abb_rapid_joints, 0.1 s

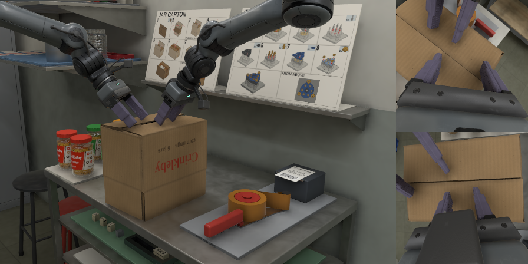R joints 62 36 -87 86 -40 -8 63, 553 -65 269, 25 52 -82, 90 -44 0, 47. L joints 66 29 -93 77 -42 15 -139, 514 12 273, -4 -67 -74, -100 7 -1, 80. Torso joints 729. Base. Camera -528 -327 525, 95 15 -26, 15 -99 1
T_ROB_R: MoveAbsJ [61.5,35.5,-86.6,85.7,-40.5,-8.0,63.5], vmax, fine, tool0;
T_ROB_R: g_MoveTo 46.5;
T_ROB_L: MoveAbsJ [65.7,28.9,-92.9,77.2,-42.4,14.7,-139.3], vmax, fine, tool0;
T_ROB_L: g_MoveTo 80.4;
Set_torso [729.2];
Set_base [0.0,0.0,0.0];

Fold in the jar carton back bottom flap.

T_ROB_R: MoveAbsJ [62.2,38.1,-86.4,88.8,-42.4,-8.1,63.7], vmax, fine, tool0;
T_ROB_R: g_MoveTo 56.5;
T_ROB_L: MoveAbsJ [65.2,28.4,-93.3,76.1,-42.4,15.2,-139.5], vmax, fine, tool0;
T_ROB_L: g_MoveTo 79.9;
Set_base [0.0,0.1,0.0];
